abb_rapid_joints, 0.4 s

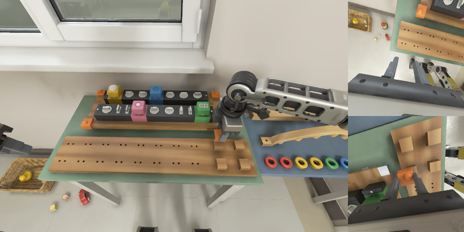R joints 65 42 -84 106 -111 85 -25, 403 -157 88, 0 0 -100, -100 0 0, 38. L joints 60 111 -71 138 85 -68 30, 269 393 206, 18 0 -98, 0 -100 0, 40. Torso joints 453. Base. Head 2 52. Camera 115 2 540, 62 2 -78, 3 -100 0
T_ROB_R: MoveAbsJ [65.0,41.8,-84.0,106.3,-110.8,85.1,-25.4], vmax, fine, tool0;
T_ROB_R: g_MoveTo 38.1;
T_ROB_L: MoveAbsJ [60.4,111.0,-70.6,137.5,85.3,-67.9,29.9], vmax, fine, tool0;
T_ROB_L: g_MoveTo 40.0;
Set_torso [453.4];
Set_base [0.0,0.0,0.0];
Set_head [1.6,51.6];

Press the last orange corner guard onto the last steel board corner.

T_ROB_R: MoveAbsJ [66.5,39.7,-82.8,92.3,-108.6,82.8,-37.6], vmax, fine, tool0;
T_ROB_R: g_MoveTo 28.3;
T_ROB_L: MoveAbsJ [60.4,111.1,-70.6,137.6,85.3,-67.9,30.0], vmax, fine, tool0;
Set_base [-0.1,0.0,0.0];
